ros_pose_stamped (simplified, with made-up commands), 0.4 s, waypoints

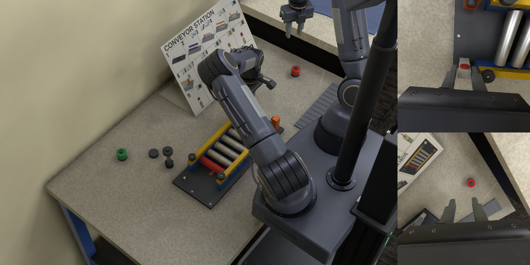R 429 -424 216, 0 0 -100, -55 -84 0, 34. L 423 -144 72, 0 0 -100, -2 100 0, 30. Base. Camera -293 905 1447, 43 -47 -77, -76 -65 -3
right_pose: {position: {x: 0.4286, y: -0.4240, z: 0.2163}, orientation: {x: -0.958, y: 0.285, z: -0.002, w: 0.001}}
right_gripper: {position: 0.0337}
left_pose: {position: {x: 0.4231, y: -0.1444, z: 0.0716}, orientation: {x: -0.009, y: 1.000, z: 0.002, w: 0.000}}
left_gripper: {position: 0.0299}
base: {forward: 0.0000, left: 0.0000, turn_left: 0.000}

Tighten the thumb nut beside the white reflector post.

right_pose: {position: {x: 0.4287, y: -0.4236, z: 0.2167}, orientation: {x: -0.957, y: 0.289, z: 0.001, w: 0.001}}
left_pose: {position: {x: 0.4228, y: -0.1424, z: 0.1114}, orientation: {x: -0.130, y: 0.992, z: 0.000, w: 0.002}}
left_gripper: {position: 0.0295}
base: {forward: -0.0001, left: 0.0001, turn_left: 0.000}
